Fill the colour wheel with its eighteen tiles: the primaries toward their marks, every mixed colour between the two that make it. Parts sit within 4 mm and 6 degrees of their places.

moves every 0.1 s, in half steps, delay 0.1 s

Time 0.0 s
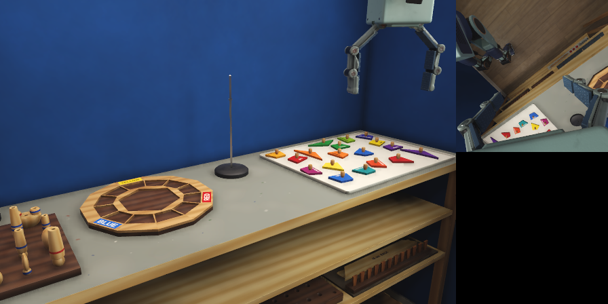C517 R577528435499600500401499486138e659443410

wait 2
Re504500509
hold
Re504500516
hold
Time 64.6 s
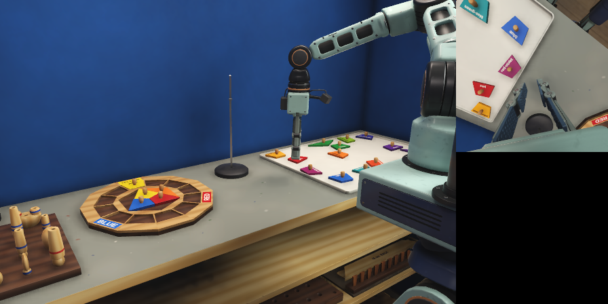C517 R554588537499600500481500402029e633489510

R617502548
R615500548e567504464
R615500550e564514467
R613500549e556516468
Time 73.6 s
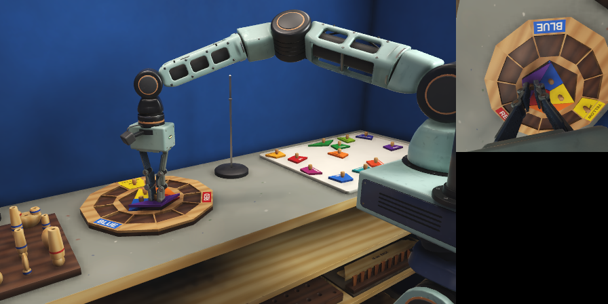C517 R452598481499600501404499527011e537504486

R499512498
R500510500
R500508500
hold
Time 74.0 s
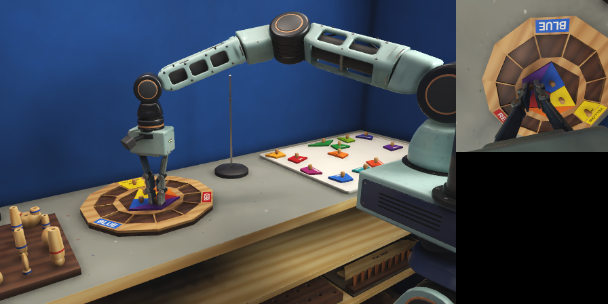C517 R452600481499600501403499526011e537505486

hold
R500500500
hold
R500500500500500500518
hold
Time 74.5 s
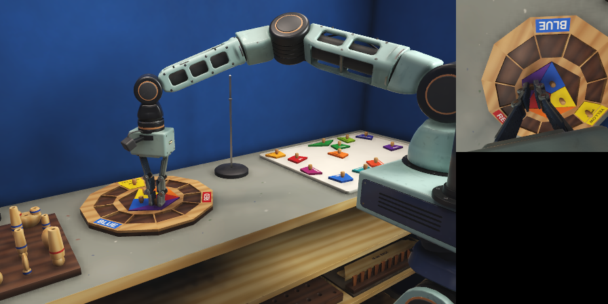C517 R452601481499600501403499525011e537505486

hold
hold
hold
hold
R500488500
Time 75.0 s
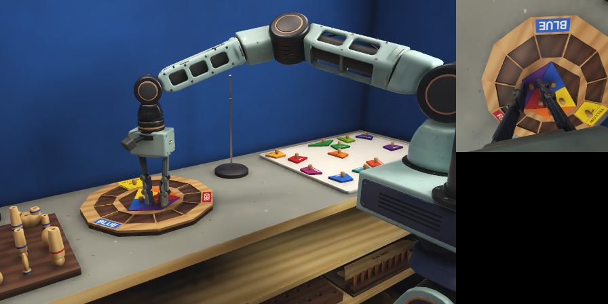C517 R452601481499600501403499525029e537505486

R503474501
R522456511500496500500
R544446523499494498500e543456530
R571452542500490500500e566448546
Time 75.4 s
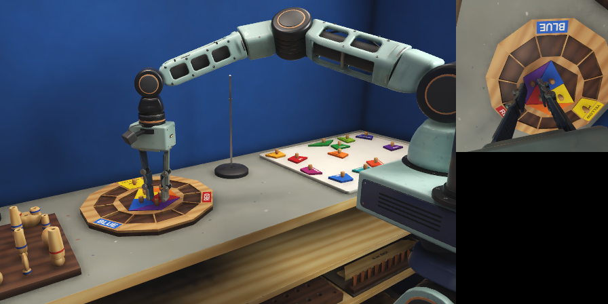C517 R454596482499600501403499524030e539501487

R595470554502484499500e584444552
R608484558504476498500e592450551
R608490558504472498500e593458544
R609496561504470498500e593464538
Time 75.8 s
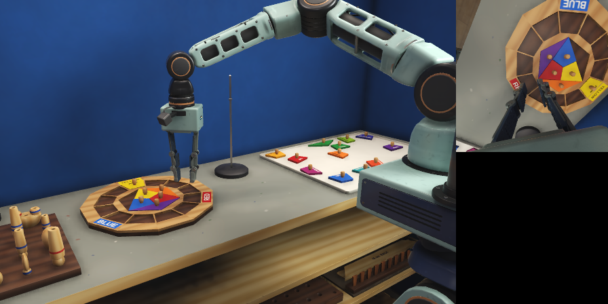C517 R473588492498600503401498512030e556489497

R607500562504468498500e593468531
R604500566504468498500e593474527
R603500568504468498500e595480522
R600500572504468498500e596484517
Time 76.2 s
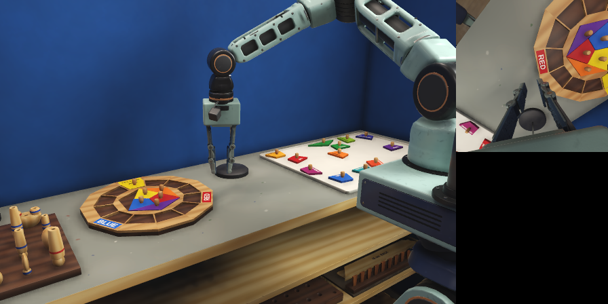C517 R497588506497600507401498488030e578481505

R597500573504468498500e592490514
R591500580506468500500e591496513
R587500586505468502500e590504509
R581500594504468500500e586514510
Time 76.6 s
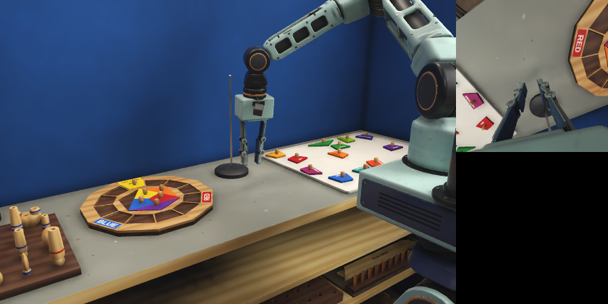C517 R518588523495599510407499464030e599479508

R575500599504468500500e575522510
R564502604505468502500e565530512
R555502609505468502500e555540514
R544502614505468502500e538548519
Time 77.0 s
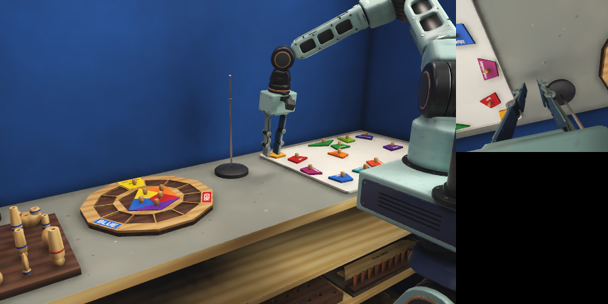C517 R535588544491599511418499442030e617483511

R535502618505468502500e524554523
R525506619505468502500e506560526
R515512617506470504500e488566529
R504520606505476502500e474564526
